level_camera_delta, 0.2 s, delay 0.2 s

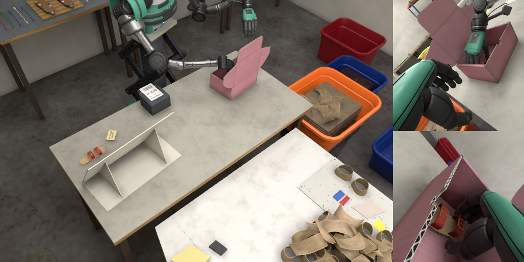R 253 1317 1519, 26 97 0, 69 -18 70, 46, tips 15 16 124, 21 78 126, 4 76 125, -12 77 122, -28 79 109. L 291 1178 1745, 2 94 -34, -5 34 94, 52, tips 15 -13 124, 21 -80 126, 4 -80 125, -12 -81 121, -27 -82 109. Base. Camera 1341, 1 76 65, 100 -1 0

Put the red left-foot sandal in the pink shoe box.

R501483500500500500514t500490500i500507500m500510500r500508500l500506500 L500500500500500500501t500500500i500500500m500500500r500500500l500500500 B500500500
